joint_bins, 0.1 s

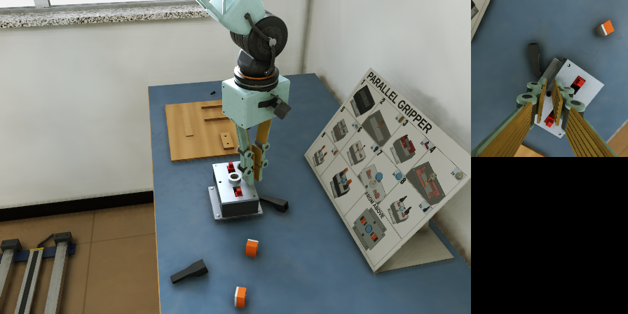R joints -15 41 95 0 43 79, 822 212 98, 0 0 -100, -90 -43 0, 13. Torso joints 22. Camera 628 -513 710, 16 78 -60, 98 -20 1

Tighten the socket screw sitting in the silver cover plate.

128 129 126 128 129 97 18 128
